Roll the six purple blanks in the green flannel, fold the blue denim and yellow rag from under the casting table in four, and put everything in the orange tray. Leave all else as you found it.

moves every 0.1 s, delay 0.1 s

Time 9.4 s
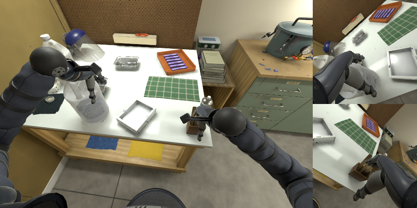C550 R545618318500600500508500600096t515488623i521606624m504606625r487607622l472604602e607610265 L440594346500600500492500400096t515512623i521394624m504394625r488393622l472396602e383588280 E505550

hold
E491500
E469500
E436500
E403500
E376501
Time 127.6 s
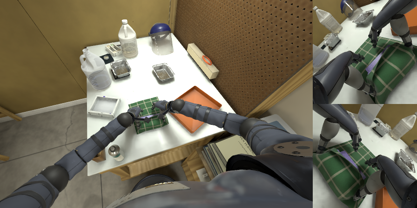C555 R504679354489599497437495577096t515489623i521603625m504605625r487606622l472600604e591610296 L475678345511599504492505400096t515511623i521395624m504395625r488395622l472396602e417621257 E485555

R497500510 L497501510
R497502510 L497501510
R497502510 L497501510
R497501509 L497501509
R497501509 L497501509
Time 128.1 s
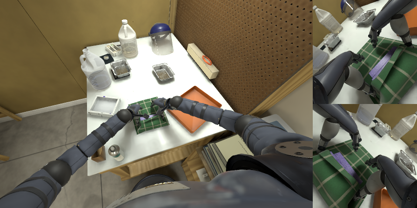C555 R502679359489599497437495577096t515489623i521603625m504605625r487606622l472600604e587610299 L473679350511599504492505400096t515511623i521395624m504395625r488395622l472396602e418619260 E485555

R497501510 L497501509
R497501510 L497501510e500495509
R497501509 L497501510
R497501509 L496501509
R497500510 L496501509
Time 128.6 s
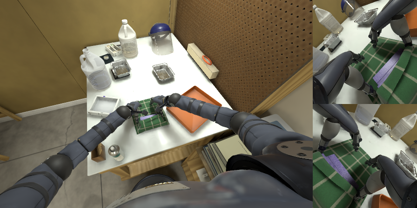C555 R500680365488599497437495577096t515489623i521603625m504605625r487606622l472600604e583609302 L472680355511599504492505400096t515511623i521395624m504395625r488395622l472396602e419617264 E485555

R498501510 L496500509
R497501509 L497500509
R497501509 L497501509
R498501510 L497501510
R498500510 L496501510
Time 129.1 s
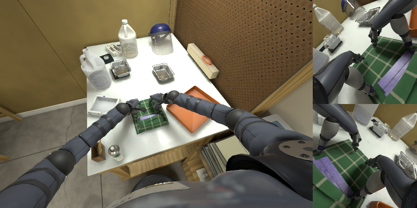C555 R499680370489599497437495577096t515489623i521603625m504605625r487606622l472600604e579609305 L470680361511599504492505400096t515511623i521395624m504395625r488395622l472396602e421615268 E485555

R497500510 L496501509
R498501509 L497501508
R499500505
L499499502
hold
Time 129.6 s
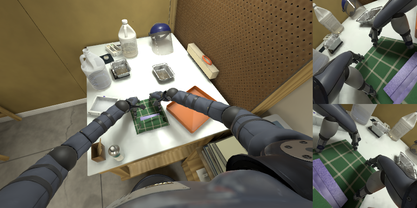C555 R498681373489599497437495577096t515489623i521603625m504605625r487606622l472600604e577608307 L469680364511599504492505400096t515511623i521395624m504395625r488395622l472396602e422614270 E485555

hold
hold
R500499500 L500499500500500499500
R500493499498501501500e504495502 L501493498499499498500
R501486497497502502500e508493503 L501487497498498496500
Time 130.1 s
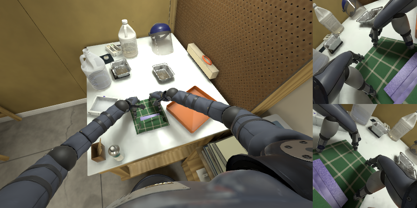C555 R498679373488599496437496578096t515489623i521603625m504605625r487606622l472600604e577607307 L469679364512599504493504400096t515511623i521395624m504395625r488395622l472396602e422614270 E485555

R502483496496503502500 L502483496498497495500
R503484495495503502500 L502483496498497496500
R502482496495503503500 L502483496497497496500
R502483496495503503500 L501484496497497495500
R501489490495505503500 L505489491497496494500
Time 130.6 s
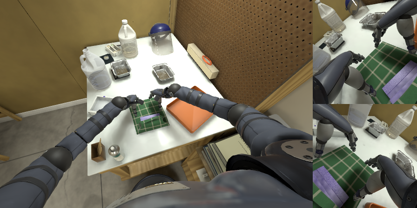C555 R499670371483598489442499581096t515489623i521603625m504605625r487606622l472600604e582605308 L470671362520598500499500400096t515511623i521395624m504395625r488395622l472396602e418613269 E485555

R500496483494506503500 L509495486497494494500
R500499479494506504500 L511499483497493494500
R501499480494507504500 L511499482497493493500
R501500480493507504500 L510499483497494493500e498507488
R500499480493506504500 L511499483497494493500e499507489
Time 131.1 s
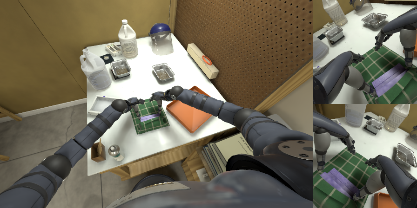C555 R499669361475595481452505588096t515489623i521603625m504605625r487606622l472600604e587607303 L475669353532595498510495401096t515511623i521395624m504395625r488395622l472396602e417618263 E485555

R500499480494506504500 L511500483497493493500
R501500481494507503500 L511500484497493494500
R500502485496505503500 L509502488498495495500
R499506489498503503500 L507506492500497497500
R498509492499502502500 L506508494501498497500
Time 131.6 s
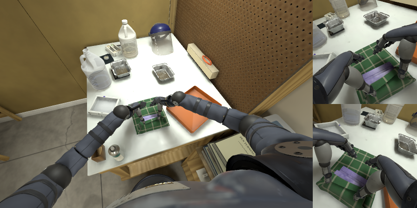C555 R499670352467591476460510591096t515489623i521603625m504605625r487606622l472600604e591610297 L481670346541591499520490403096t515511623i521395624m504395625r488395622l472396602e419622256 E485555

R498509493499502502500 L505509495500498498500
R499508496 L503508497
R500508499 L501508499
R499508501 L500508501
R499508501 L499508502
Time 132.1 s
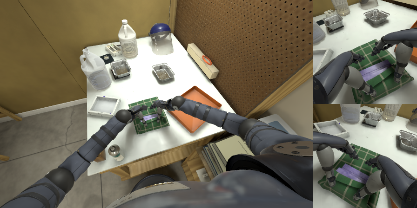C555 R498674350465590475462510592096t515489623i521603625m504605625r487606622l472600604e590612295 L482674345543590499521489403096t515511623i521395624m504395625r488395622l472396602e421623254 E485555

R500505501 L499505501
hold
hold
hold
hold
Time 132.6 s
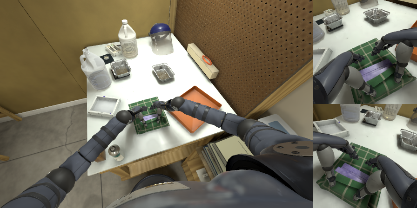C555 R498675350465590475462510592096t516488623i521603625m504605625r487606622l472600604e589612295 L482675345543590500521489403096t515511623i521395624m504395625r488395622l472396602e421623254 E485555

R499500503500501500500 L499499503
R498499505t499501500 L498498505
R498498506 L498497506501499499500
R498498506t499502500 L499498506
R498498506t500501500 L499499506
R498499507t500499500 L498499507
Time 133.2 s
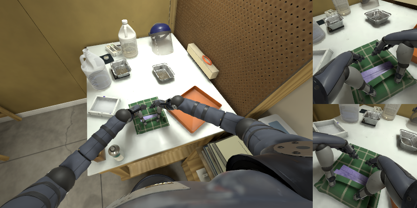C555 R497675353464590475462510592096t515490623i521603625m504605625r487606622l472600604e588612297 L482675348544590501522490403096t515511623i521395624m504395625r488395622l472396602e422623256 E485555

R498500507 L498500507
R498500507 L498500507
R498500507 L498499507
R498499507 L497500507
R498500507 L497500507
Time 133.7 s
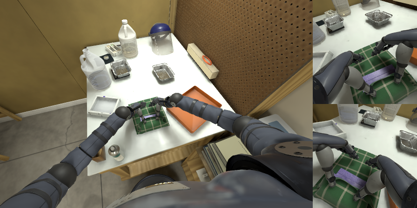C555 R496675357464590475462510592096t515488623i521603625m504605625r487606622l472600604e585611299 L480674352544590501522490403096t515511623i521395624m504395625r488395622l472396602e422621259 E485555

R498500506 L498500506
hold
L500499501
R500499500
hold
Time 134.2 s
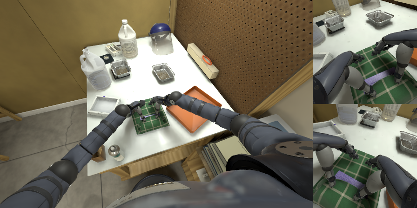C555 R496675359464590475462510592096t515488623i521603625m504605625r487606622l472600604e584611300 L480674354544590501522490403096t515511623i521395624m504395625r488395622l472396602e423621260 E485555

L500500500
hold
Rt500503501i501500500m500498500r500497500l500502499 Lt500498501i500502501m500502501r500502500l500502501
R501500499501500500500t500507502i500498501r500493500l500499501 L500500498501501501500t501493502i500503501m500503501r500506500l500505503
R501499497502499500500t500503501m500496500r500498500l500499500 L500499497501501502500t500497501m500504500r500503500l500502501
R502499496502499500500t500505501r500495500l500497501 L500499496501501502500t500494502i500504501m500502500r500506500l500504502
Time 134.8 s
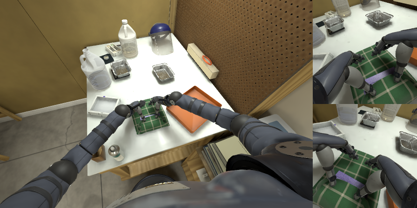C555 R496674358465590476462509592094t515493624i521601626m504603625r487601622l472600605e585611299 L480674353543590501521491403094t515507625i521397625m504398626r488399622l472399604e423621260 E485555

R502499496502499500500t500515503i500493502m500494501r500496500l500498501 L501498496502501501500t500486503i500509502m500504500
R502498497503499500500t500503500i500497500m500499500 L500499496502501501500t500497500i500504500m500504500r500503500
R501498497t500508502i500496501m500497501r500497500l500498501 L500499496502500502500t500494501i500502501m500503500r500502500l499500500
R501499497502500499500t500495498i500505498m500497499l500502499 L500500496502500502500t500506498i500498499m500502500r499502500
R501499497503499500500t500498499i500501498m500495500r500496500l500499500 L501499496502501502500t500502499i500501499m500505500r499505500l500502501
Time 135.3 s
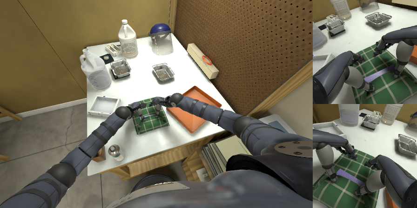C555 R497674357465592480461506592081t515500626i521594627m504598626r487596622l472597606e587612298 L480674351540592504520495402083t515500626i521402627m504402625r488403622l472405607e422622257 E485555

R502499497503499500500t500497498i500498498m500496500l500497502 L500499496i500504499
R502499497502499500500t500501499m500495500r500496500 L500499497501501501500t500498499i500504498m500505500r500505500l500503501e496499499
R502499497502499500500t500502499i500500499m500495500r500497500l500495502 L500499497502501502500i500500499m500505500e496499499
R502499497502499500500t500504500i500497500m500495500r500496500l500494502 L501498497502501502500t500494500i500503500m500505500r500505500l500504501
R502498496503500500500t500505500i500496500m500495500r500496500 L501498496502501502500i500505500m500505500l500502501
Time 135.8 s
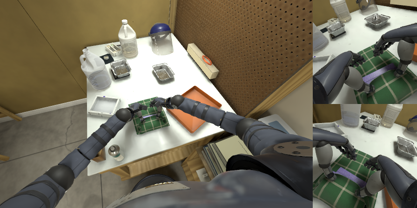C555 R498673355466592483459501591077t515500624i521593626m504590625r487591622l472592608e589612296 L480673350537593506519499402076t516500624i521407625m504410625r487410622l473409608e421622256 E485555

R501498496503500499500t500506500m500495500r500496500l500495501 L500499496t499495500i500505500m500505500r500505500l500504501
R501499496502499499500i500496500m500495500r500496500e504498500 L500499495502501501500i500504500
R501498497502499500500t500505500i500496500m500495500r500495500l500496500 L500499496502501502500t500497500i500505500m500505500r500505500l500505500
R502498497502499500500t499505500i500496500m500496500r500495500l500497500 L500499497t500496500
R502499497502499500500t499505500i500496500m500495500r500495500l500496500 L501498497502501501500t500496500i500504500m500505500r500505500l500504500
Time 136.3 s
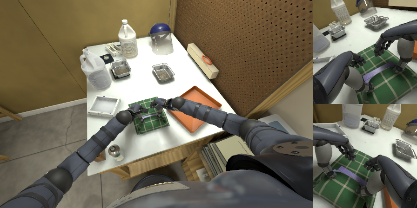C555 R499672353467593487458498591062t515507624i521586626m504583625r488584622l472585609e591611294 L480672348534594508517502402062t515494625i521415625m504417625r487417622l473415609e420623254 E485555

R502499497503499500500t500505500i500496500r500496500l500497500 L501498496502501502500i500505500l500503500
R502499496t500505500i500496500m500495500r500495500l500496500 L501499496502501502500t500496500m500505500r500505500l500505500
R501499496502499499500t500505500i500495500l500497500 L501500496501501502500t500496500i500505500
R501500497502498499500t500504500i501495500m500495500r500495500l500495500 L501500497501502502500t500492500i500505500m500505500r500505500l500504500
R501500498501497499500t500504500i501495500m500497500 L501500497500503501500t500496500i500505500
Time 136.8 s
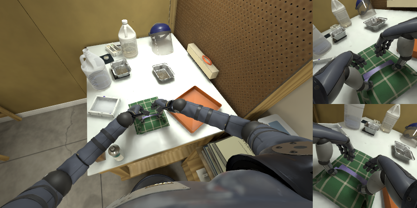C555 R499672352468594490456494590048t515514624i521579626m504577625r488577622l472579609e593612293 L480672346531594510515506401050t515487625i521422625m504423625r487423622l473421609e419623253 E485555

R501500498501497499500t500504500i500495500m500496500r500495500l500495500 L500500497500503501500t500496500i500505500m500505500r500504500l500504500
R501499498502498498500t500504500i500495500m500497500r500497500l500497500 L500500497500502502500t500496500i500504500r500503500
R501500496501498498500t500504500i500494500m500495500r500496500l500496500 L500500497501502502500t500495500i500505500m500505500r500504500l500505500
R501500496501497499500t500504500 L501500497501502502500t500495500
R501500497501497499500t500504500i500495500m500495500r500496500l500496500 L501500497500503502500t500495500i501505500m500504500r500505500l500505500
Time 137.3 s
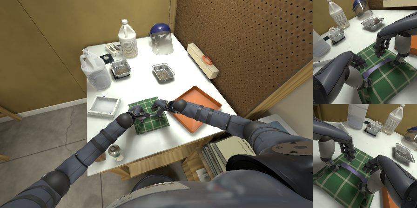C555 R500672351471595491452493587036t515520624i521571626m504571625r488572622l472573609e594611293 L480672344529595510510507401036t515480625i520429625m505430625r487428622l473427609e418623252 E485555

R500500497501498499500t500504500m500497500 L501500497500503502500t500495500
R500500498501498499500t500505500i500495500m500496500r500495500l500495500 L501500498500502502500t500495500i500505500m499504500r500505500l500504500
R501501497502497499500t500505500 L501500497500502502500t500495500
R501500497502497499500t500505500i500495500m500496500r500495500l500495500 L501499497501503501500t500494498i500503499m500502499r500506500l500506500
R501500497501498498500t500505500 L501499497501503501500t501483495i500509497m500505498r500506500l500507500
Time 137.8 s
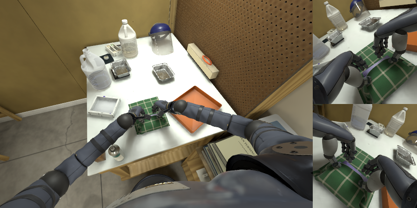C555 R501672349473596492447492585024t515527624i521565626m504565625r488566622l472567609e595610293 L481672343526596509505508400023t515473624i521435625m504434625r487435622l473432609e417623252 E485555

R501499497501498498500t500504499i500497499r500494500l500494500 L501500497500502502500t500496500i500505500m500505500r500504500l500504500
R501500497501497499500t501515496i499492498m500496499r500494500l500494500 L500500497500502502500i500502501
R501500497502497499500t500504500i500496500m500495500r500496500l500496500 L500500497500503502500t499504503i500500502m500503501r500502500l500502500
R501500497502498499500 L501500497500503502500t500499501i500502500m500503500
R501500497501498499500t499498502 L501500498501502502500t500497499m500501499r500505500l500505500
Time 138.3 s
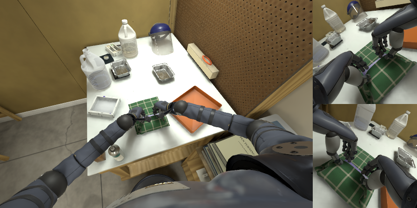C555 R501672348476597494443491582009t515535624i521559625m504559625r488559622l472561609e596609293 L481672341523597508500508400013t515468625i521440626m504440625r487440622l473438609e416622252 E485555

Rt500507498i500495499m500498499r500495500l500495500 L500500498t501488496i500507498m500504499r500506500l500506500
Rt502520493i499488496m500494498r500494500 L500500499t502482494i500510497m500505498r500506500
Rt503523490i499486495m500493497l501494500 Lt502481493i499511496m501506498
Rt502519492m500494498r500497500 Lt502481492i499510496m501505498
Rt503522489i499486494m500494498r500498500 Lt503476488i499514494m501506498l500501500
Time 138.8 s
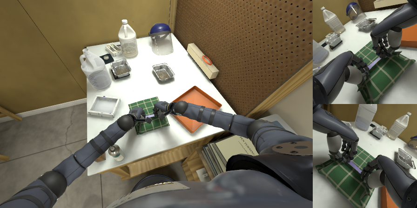C555 R502672347476597494442491581000t515544621i521554624m504553623r488553622l473555609e596609293 L481672341522597508499509400000t516458622i521445624m505446623r487447622l473444609e416622252 E485555

Rt504523488i499485493m500495498l500499500 Lt503475487i499516493m500505498r500501500l500502500
Rt504523488i499483493m500494498r500498500l500498500 Lm500505498
Rt504523487r500498500 Lt503477488i499517493m500505498r500502500l500502500
Rt504524487m501494497l500498500 Li500518492m500506498
Ri501482492m501493497r500498499 Lr500502500l500502500
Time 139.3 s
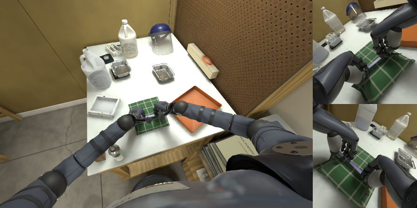C555 R501672347476597494442491581000t514546621i518554625m504552624r488551622l473552609e596609293 L481672341522597508499509400000t517452620i524444625m504449623r487449622l472446609e416622252 E485555

Rl500499500 Lt502480489i496519492
Lt501480489m500505498
Lr500501500l500501500
Rt506524487i503481492 Lr500501500l500501500
Lt502481489i491516493m501505498r500502500
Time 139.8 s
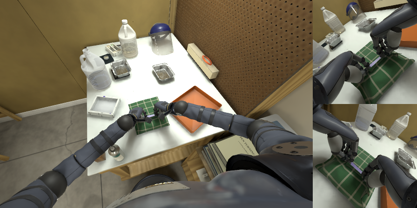C555 R501672347476597494442491581000t513546621i517555625m504552624r488549621l473551609e596609293 L481672341522597508499509400000t517449619i529447625m504450623r487450622l472448609e416622252 E485555

Ll500501500
Rl500499500 Li492517493
Li495519492l500501500
Rr500499500 Li495520491m501506498
Ll500501500
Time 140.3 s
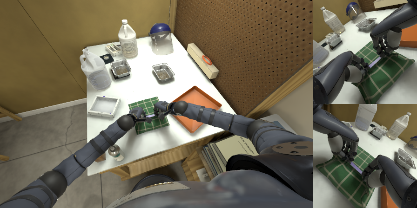C555 R501672347476597494442491581000t513546621i516555625m504553624r488549621l472551609e596609293 L481672341522597508499509400000t516448619i522443627m504450623r487452622l472450609e416622252 E485555

Li498523490
hold
Lr500501500
Rt506525487
R500500501499500499500 L499499501499500500500
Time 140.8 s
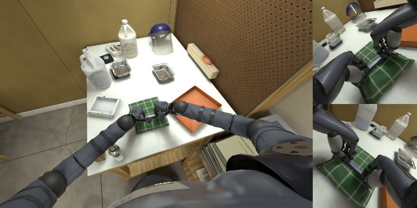C555 R501672347476597494442491581000t513546621i517555625m504553624r488548621l472550609e596609293 L481672341522597508499509400000t516448619i521443627m504450623r487452622l472450609e416622252 E485555

R499498503497500498500 L498498503496500499500t504481489
R499497505496500498500i503480491m501492496 L498497505495500498500
R499497506495499498500 L498497506495500498500
R499498505494499498500 L497498506494501499500
R499497505495500498500 L497497505494501499500
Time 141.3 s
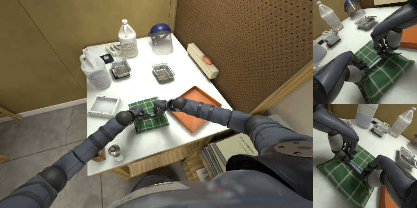C555 R501671349480597486442500581000t514546621i519555625m504552624r488548621l472550609e594607298 L480671343525597500499500400000t516448619i521442627m504450623r487453622l472450609e416620257 E485555

R499498506495500498500t505525486l500499500 L498498505495500498500m501506497
R499500506495500497500 L498500506495500498500
R498501507495500498500 L497501507494500499500
R498502507495500498500 L497501507494500499500
R498502508494500498500 L497502507494500499500
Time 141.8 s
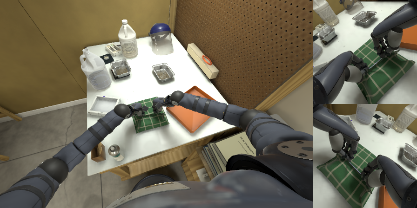C555 R500671352483596477442509581000t515546621i519555625m504552624r488548621l472550609e590605303 L479671346527596490499490401000t516448619i521442627m504450623r487453622l472450609e417617262 E485555

R498501508494500498500 L497502507495500499500
R498502506495500498500 L498503506495499499500e502493510
R499504505497501498500 L498503505496499499500
R499505504497501499500 L498504504497500499500
R499505504497500499500m501492496 L498505504497500499500
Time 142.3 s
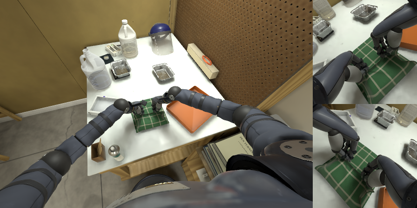C555 R499673355486594469443518580000t515547621i519555625m504552624r488548621l472549609e585605306 L479673349530594482499482402000t516448619i521442627m504450623r487453622l472450609e418615267 E485555

R499504504498500499500 L499505504
R499505504498500498500 L499506504497500500500
R499506504497500498500 L498506504497500500500
R499505504497500499500 L498505504497500500500
R499504503 L498504503
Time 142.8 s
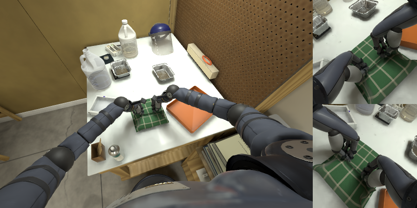C555 R499676357488593464443524579000t515547621i519555625m505552624r488548621l472549609e580605308 L478676351530593477499477403000t516448619i521442627m504450623r487453622l472450609e421614270 E485555

L499502502499500500500
R500500501 L500500500
hold
hold
hold
hold
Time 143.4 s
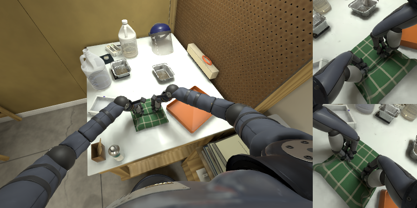C555 R498676358488593464443524579000t515547621i519555625m505552624r488548621l472549609e579605308 L478676351531592477499476403000t516448619i521442627m504450623r487453622l472450609e421613270 E485555

R500500501500501500500t504524487i500480491m500492496 L499500501501499500500i498523490
R500501502501502501500t503517492i501485494m500495498r500502501l500503500 L499501502502498499500t502489495i499518493m500503499r500497500l500498500
R500501503501502502500t501500500i501496498m500502500r500508501l499507500 L499501503502498499500t500505502i499506497m500496501r500493500l499492500
R500500503501502502500t499490503i499503500m500506501r500510500l500508500 L499501503502498499500t498515505i498501499m500493502r500493500l500490500
R499500503502502502500t498484503i498508500m500511501l500510500 L500500503502498500500t498522505i498496498m500487501r500490500l500488500
R499501503502502502500t499487503i499505500m499507501r500505500 L499501502502498500500t498521505i498500498m500491501l500495500
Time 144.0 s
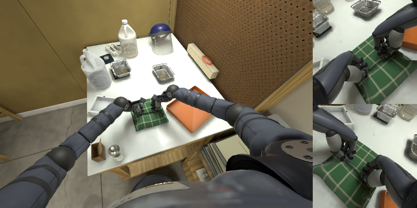C555 R498676359485593466445521581000t516542623i522556625m504555625r488556622l472556609e580606308 L477677352532593480502479402000t516454622i522442626m504445625r487446622l472442609e421614269 E485555

R499501503501502502500t499488501i499508500m500508501r500508500l501508500 L499500502503498499500t499516502i499493499m500491500r500492500l500493500
R499501503501502501500t500497500i500503500m500503500r500505500l500505500 L499501502503498499500t500505500i499496500m500497500r500494500l500496500
R499500503503502502500t500496500i500505500m500504500r500506500l500506500 L499501503504498500500t500503500i500494501m500496500r500493500l500494500
R499500503505502503500t500499500i500502500 L499501504505498500500m500497500r500495500l500495500
R499501504505501503500t500497500i500504500m500504500r500504500l500504500 L499500504505498500500t500502500i500496500r500496500
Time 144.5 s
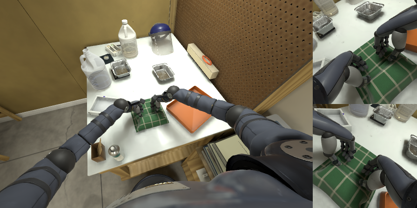C555 R498677361480593470448516584020t515529625i521565625m504564625r488565622l472567609e581607306 L477677354533593487505485401022t515472625i521435625m504435625r487435622l472433609e421616267 E485555

R499501504504501503500i500502500 L498500504505499500500t500503500i500497500m500497500r500497500l500497500
R499502504504502503500t500496500i500503500m500504500r500504500l500504500 L498501504506499501500t500503500i500497500r500497500l500497500
R499502504505502503500i500502500 L498502504506498501500t500503500m500498500r500497500
R499502504506501503500i500502500 L499503503506499501500i500498500
R499504503507500502500t500498500i500502500m500501500r500502500l500502500e502502497 L499504503506500501500m500498500l500499500
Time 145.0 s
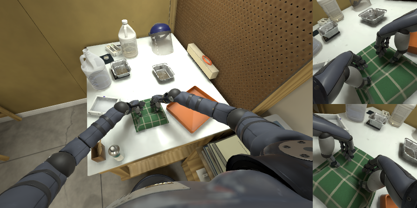C555 R497678364474594479449505586029t515525625i521569625m504569626r487570622l472572609e582609304 L476678357533594498508495400029t515476625i521431626m504431625r487430622l472428609e421617265 E485555

R499505502507500502500r500501500l500501500 L499506503507500502500
R499505503506500502500 L499505502507500502500
R500504502505500502500 L499504501505500501500
R500503501504500501500 L500503501503500501500
R500503500 L500503501502499501500t500501500
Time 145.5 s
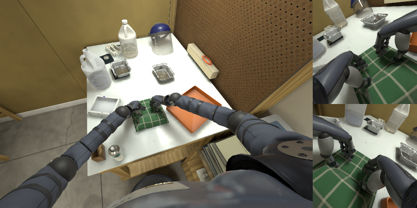C555 R496680365471595489449494586031t514524625i521570625m504570626r487571622l472573609e582610302 L475680359530595508508506400031t515476624i521430625m504429625r487429622l472428609e422619262 E485555

R499503501502500500500 L500503501502500501500
R499502503502500499500 L499502503502501502500
R499500505502499498500 L498500505501501503500
R499499507 L497499506500501502500
R499500507501499498500 L496500506500501502500
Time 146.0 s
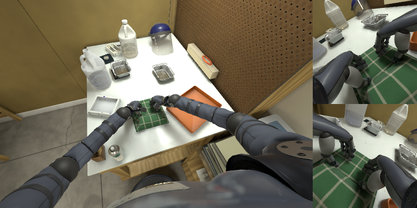C555 R496681367473596493448492585032t514523625i521570625m504570626r487571622l472573609e580611303 L475681360527596510507508401032t515477624i521430625m504429625r487429622l472428609e424619263 E485555

R500500506501498498500 L496500505500501502500
R499500505501498498500 L497500505500501503500
R500500504
hold
hold
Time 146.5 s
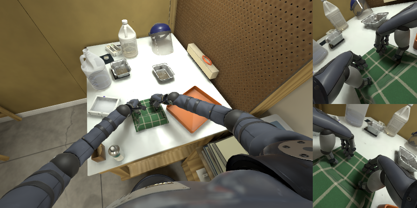C555 R496681370475597493446492584032t514523625i521570625m504570626r487571622l472573609e579610304 L473681363524597510505509400032t515477624i521430625m504429625r487429622l472428609e424618265 E485555

hold
R500498504502498497500t501500500 L497499504499503502500l500499500
R499497509502495495500 L494497508498506505500i500499500r500499500
R499496513502494494500 L492496511498506506500
R499497513502494494500t500499500i500501500m500501500r500501500l500501500 L492497511498506506500t500501500m500499500l500499500
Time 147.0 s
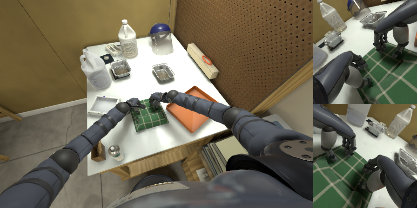C555 R496680373482598495441493581031t515524625i521570625m504570626r487571622l472573609e577607308 L471680365519598506498507400032t515477624i521429625m504429625r487429622l472427609e423615270 E485555

R499496512502494494500 L493496510498506506500
R499496511502494494500 L493496509498506506500
R500499510503494494500 L494499509498507506500
R500502510503494494500 L494502509499507506500
R498503511502493495500 L494503508499507505500
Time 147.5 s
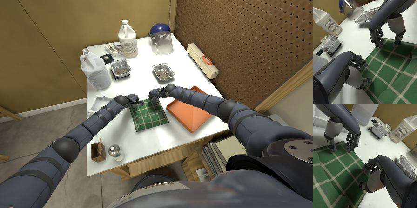C555 R496680379493600498432497573033t515523625i521571625m504571626r487572622l472574609e571604313 L467680370508600501486502401034t515478624i521429625m504428625r487428622l472426609e425609277 E485555

R498503511502493495500 L494503508499507505500e504489513
R499503511502493495500 L494503508499507505500
R499503509502494496500 L494503508499506504500
R499501506501496498500 L497501505
L499500501500501501500
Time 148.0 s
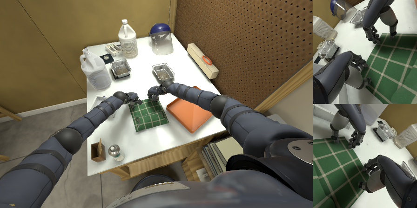C555 R496681384500600500424500565033t515523625i521571625m504571626r487572622l472574609e564602316 L464681374501600499475499403034t515478624i521429625m504428625r487428622l472426609e428604282 E485555

hold
hold
R500500499 L500501500
R500503499 L500504499
R501505498 L501506498
